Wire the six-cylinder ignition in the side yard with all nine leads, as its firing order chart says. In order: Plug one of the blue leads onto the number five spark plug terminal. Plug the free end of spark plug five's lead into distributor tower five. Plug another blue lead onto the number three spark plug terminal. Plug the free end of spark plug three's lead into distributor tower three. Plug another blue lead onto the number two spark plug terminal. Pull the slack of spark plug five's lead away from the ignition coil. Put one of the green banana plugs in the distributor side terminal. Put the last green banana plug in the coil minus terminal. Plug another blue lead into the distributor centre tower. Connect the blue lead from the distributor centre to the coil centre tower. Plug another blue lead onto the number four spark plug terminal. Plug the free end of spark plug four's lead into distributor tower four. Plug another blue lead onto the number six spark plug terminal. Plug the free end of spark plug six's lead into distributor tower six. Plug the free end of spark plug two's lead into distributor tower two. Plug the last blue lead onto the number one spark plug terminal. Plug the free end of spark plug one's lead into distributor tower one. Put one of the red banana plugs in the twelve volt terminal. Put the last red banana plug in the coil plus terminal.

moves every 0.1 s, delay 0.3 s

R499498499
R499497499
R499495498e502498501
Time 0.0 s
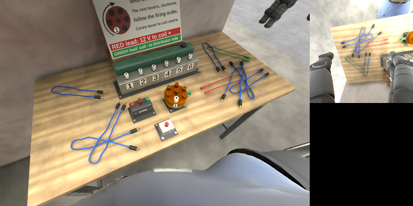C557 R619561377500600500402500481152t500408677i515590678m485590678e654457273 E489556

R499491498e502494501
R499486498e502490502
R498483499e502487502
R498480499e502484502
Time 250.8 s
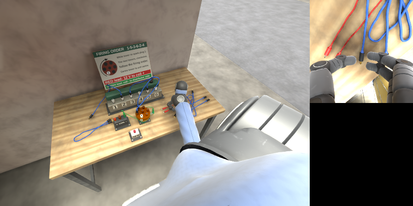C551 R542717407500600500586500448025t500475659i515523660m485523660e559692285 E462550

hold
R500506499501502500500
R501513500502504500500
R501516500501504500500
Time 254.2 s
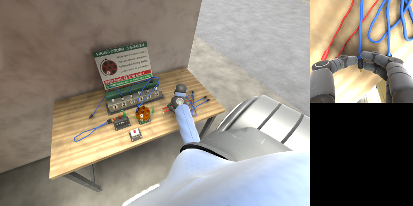C551 R542720408502600504583501444008t500481658i515507660m485515659e561692282 E462550

Ri500492496
Rt500506497
R500497500501500500500t500508496i500491495m500493497
R498491508504500499500t500512494i500488493m500490495
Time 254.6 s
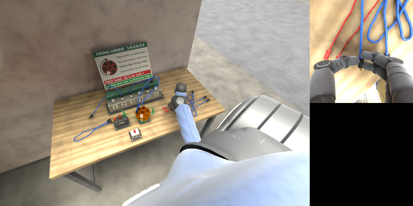C551 R543718408502600505583501444006t500483658i515508661m485515660e562692282 E462550

R497484517508500498500i500487493
R495477527513501496500m500490495
R494471534517501495500t500512494
R493468536520500496500t500513493i500487492m500489495
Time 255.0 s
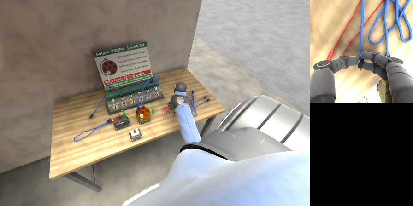C551 R542714414504599513583504444004t500484658i515507661m485514660e563692284 E462550

R493467536522500496500t500515492i500485491m500487494
R493465533524499496500t500517490i500484490m500485492
R493465528526498497500t500518489i500483489
R492466516529496498500m500484491
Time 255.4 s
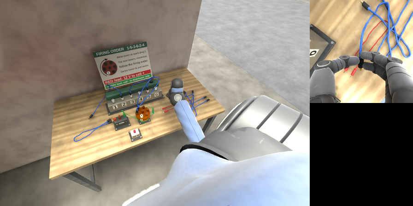C551 R539702429511592538583513445004t500484658i515506661m485514660e577688291 E462550

R492470501531494499500e552481482
R494479482528492500500e533492458
R494488466523492501500e521499437
R493493458520491503500e519497425
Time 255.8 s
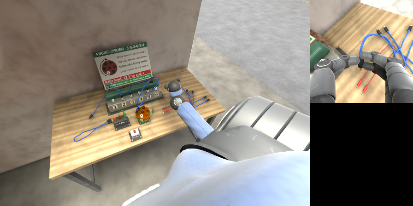C551 R536688437511569572586529459003t500484658i515505661m485514660e603677293 E462550

R492494457519490506500e524489425
R491494458519489510500e524483426
R488493461519487514500e528477435
R484491464518485519500
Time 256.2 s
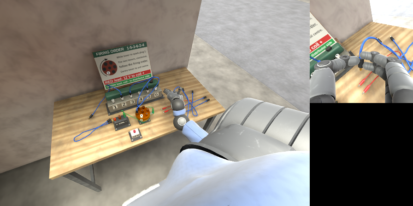C550 R532683421495541591588545485003t500484658i515505661m485514660e612676265 E462550

R480490468516482522500
R476490473515480523500
R472491476514478521500
R468494478513476510500e529480522
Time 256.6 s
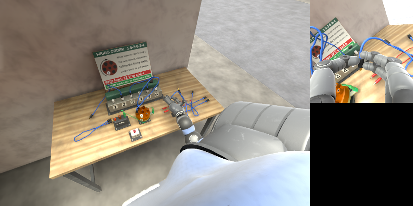C550 R523679406466512593571568517003t500484658i515505661m485514660e624665244 E462550

R465497480514475498500e531479536
R468501486515476485500e521486531
R473505491515478476500e509495521
R476506494516479473500e502500520
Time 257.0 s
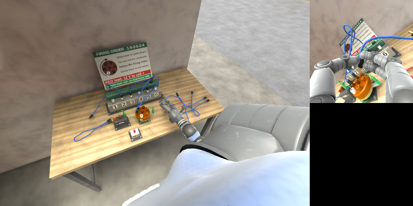C550 R510676398439492579553569548003t500484658i515505661m485514660e635657251 E462550

R478507497517479474500e501501529
R477509500519478477500e510493551
R472509503520478481500
R465509508515482487500
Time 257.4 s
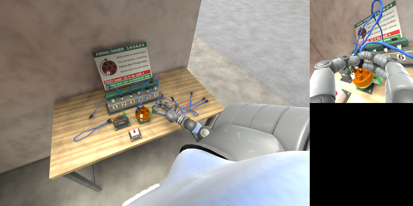C550 R497680394415505552551529581003t500484658i515505661m485514660e636657259 E462550

R460508511509489492500
R463506510505495496500
R472504506
R486501502500499499500
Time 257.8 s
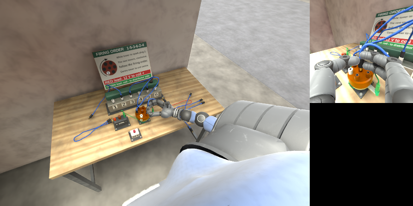C551 R481685397407511535535504594003t500484658i515505661m485514660e636656284 E462550

hold
hold
R500499499
R499499499
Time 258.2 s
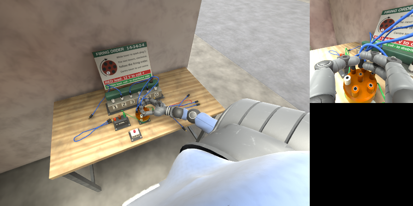C551 R476686398407511534534503594003t500484658i515505661m485514661e632659290 E462550

hold
hold
hold
Rt500516490i500486491m500485492
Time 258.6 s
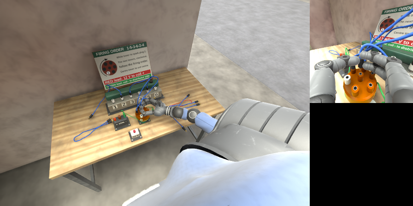C551 R476686399407512534534503594003t500484658i515505661m485514661e631659290 E462550

Rt500514492i500488492m500487493
R499500499500500500500t500516490i500486491m500485492
R499505499498500501500t500518489i500484490m500484491
R499508498497500501500
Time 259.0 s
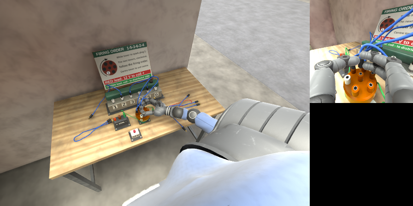C551 R476686398407511534534503594003t500484658i515505661m485514661e631659290 E462550

R499506498
R499504499t500519488m500484491
R499503499
R499504498
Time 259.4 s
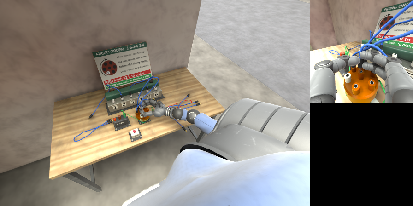C551 R476689399406511533534507594003t500484659i515505661m485514660e630660289 E462550

R498505499
R498506499i500483489
R498506499
R498507499
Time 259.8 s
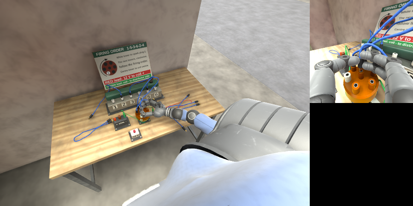C550 R475690399406511533534506594003t500484659i515505662m485513660e629661290 E462550

R498509498
R499509498
hold
hold
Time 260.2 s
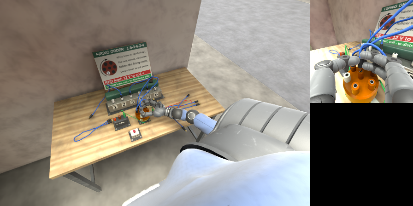C550 R475690400406511534534506594003t500485659i515505662m485514660e629661290 E462550

hold
hold
R499507498t500519488i500482488m500483491
R499510499
R498512499
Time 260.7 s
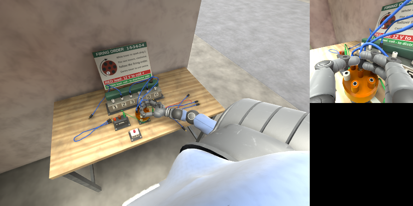C550 R476691399406512533534506594002t500485659i515505662m485514660e629661290 E462550

R497515499
R499516499
R500517498
R499517499
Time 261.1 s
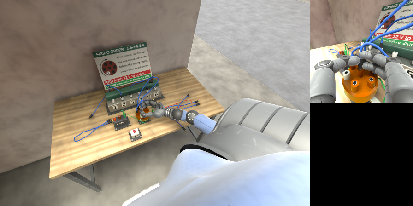C550 R476692400406511533534506594002t500485659i515505662m485514660e628661291 E462550

R498517499
hold
hold
R498515499t500521486i500481487m500481490
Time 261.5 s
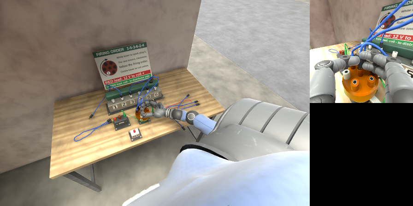C550 R476692401406511533534505594002t500484659i515505662m485514660e628661291 E462550

Rt500522485i500481486m500481489
hold
R497517499
R498517499
R500517498
hold
R498517499
hold
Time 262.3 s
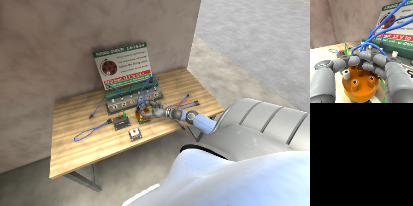C550 R476692400406511533534505594002t500485659i515504661m485514660e628661291 E462550

hold
R498512499t500520487i500484488m500483491
R499508499t500510493i500496494m500492495e501499499
R499504499t500498499i500511498m500503499e502498499
R499500499t500494500i500515499m500507500e501499498
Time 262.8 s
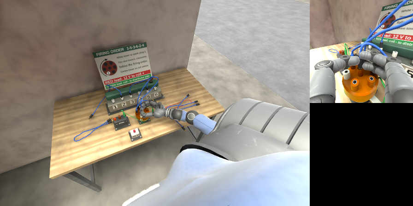C550 R476692400406511533534505594002t500485659i515504661m485514660e628661291 E462550

R499499498501500501500t500493501i500515499m500508500e500500498
R498498498504500502500t500493501i500512500
R497497498505500503500t500497500i500505500m500502500
R497497498505500503500i500502501
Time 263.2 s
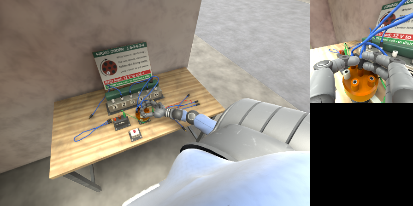C551 R476692399406511533534506594016t500480658i515517660m485519660e630661289 E462550

R498497499504500503500t500501500
R499498499504500502500
R499499498i500499500
hold
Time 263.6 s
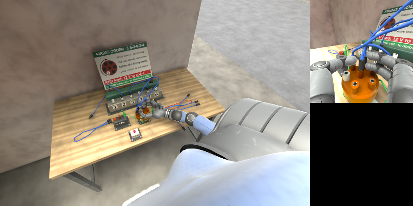C551 R475692399406506534534501594023t500477658i515522660m485521660e628662288 E462550

Ri500498500
hold
hold
Ri500499500
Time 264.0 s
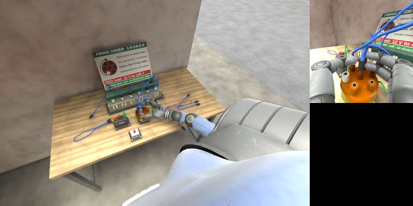C551 R475691399406504534534499594021t500478658i515522660m485521660e627663287 E462550

Rt500504500i500495500m500496500
Rt500505500
Ri500495500m500495500
Rt500504500i500495500m500501500
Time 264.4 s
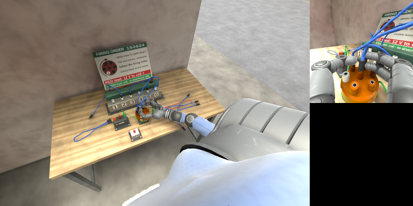C551 R475691399406504534534499594021t500478659i515520660m485521660e627663287 E462550

Rt500503500i500495500m500501500
Rt500499500i500495500
Rt500498500i500494499
Ri500494499
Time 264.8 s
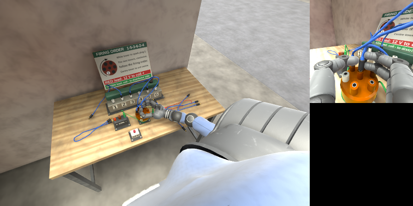C551 R475691399406504534534499594012t500483659i515515661m485519660e627663287 E462550

Ri500493499
Ri500494499
Ri500493499
Rt500504498i500496497m500497499
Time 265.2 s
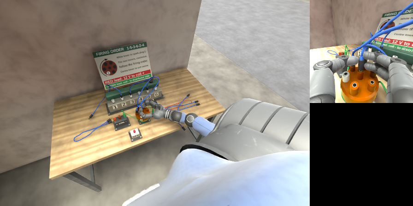C551 R475691399406504534534499594012t500481659i515511661m485519660e627663288 E462550

Rt500512494i500491494m500491496
Rt500519489i500486490m500486493
Rt500519488i500484490m500486493
Rt500518489
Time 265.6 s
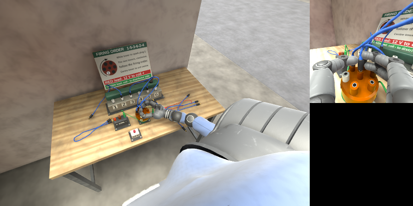C551 R475691399406504534534499594011t500481659i515509661m485518660e627663288 E462550

hold
Ri500484491
Rt500518489
R500501499m500486493
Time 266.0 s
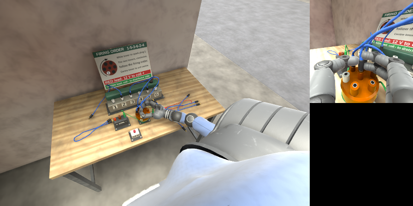C551 R475691399406504534534499594006t500484658i515508660m485516659e627663288 E462550

R500503499
R499505499
R498507499
R500508499
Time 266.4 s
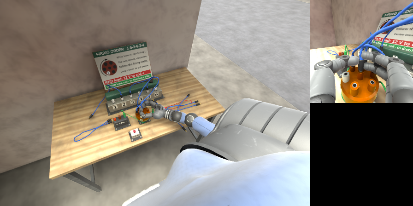C551 R475691399406504534534499594006t500484658i515508660m485516659e627663288 E462550

R502509498
R501509499
R499506500
hold
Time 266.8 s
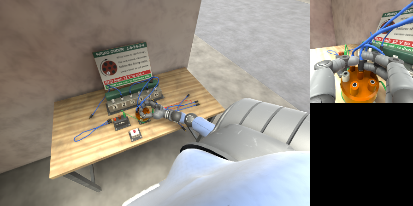C550 R475693399406504534534499594006t500484658i515508660m485516659e627663288 E462550

hold
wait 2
R499502499
R500499499
R499498499
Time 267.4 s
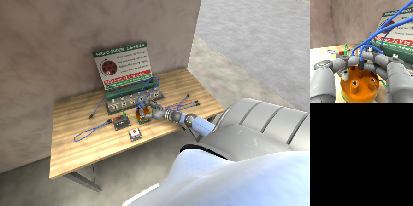C550 R475693399406504534534499594006t500484658i515508660m485516659e627663288 E462550

R499497499i500484491
hold
hold
R500498499t500516490i500487492m500488494
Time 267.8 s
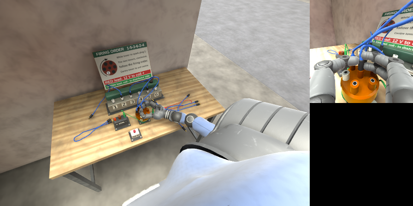C551 R475692399406504534534500594006t500484658i515508660m485516659e627663287 E462550

R500499498t500507495i500498496m500496497
Rt500495499i500511499m500505500
Rt500491501i500515500m500508501
R502498498t500490501i500514501m500508501
R504497497t500494501i500512501
R508496496i500509501m500502500
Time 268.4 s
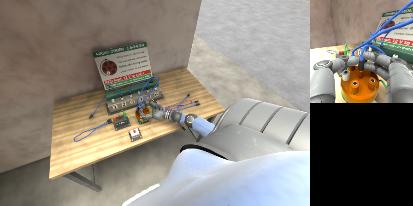C551 R475693398406504534534499594019t500478658i515518659m485521659e627663287 E462550

R513494495500500499500
R519491493499500498500t500501500m500499500
R525489490499500496500i500502501
R530485488498500495500i500499500
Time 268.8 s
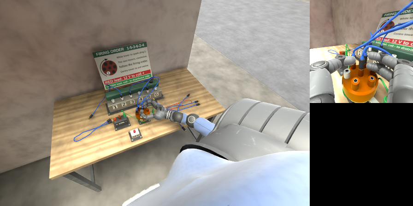C551 R479691397406504534534499594029t500474658i515527660m485524660e630661286 E462550

R532483487497500493500i500496500e535466494
R532482487497500492500e535463497
R530483489497500492500i500496500e532463497
R524486491498500493500
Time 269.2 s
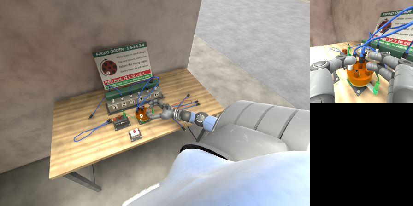C551 R491686393407513534534500594028t500475658i515527660m485524660e643649282 E462550

R517489493498500494500
R509494496
hold
R499500499
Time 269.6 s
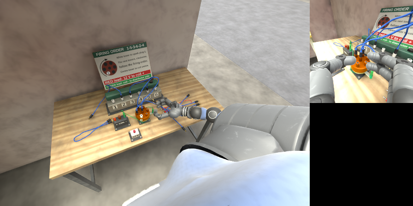C551 R502681389409525533534500594026t500475658i515524660m485524660e654636281 E462550

hold
hold
hold
hold
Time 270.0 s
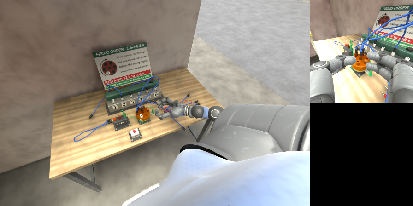C551 R503680388409526533534500594026t500475658i515524660m485524660e655635281 E462550

R500500499
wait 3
R507496505502505495500
R516493512505510490500
R524491518508514486500
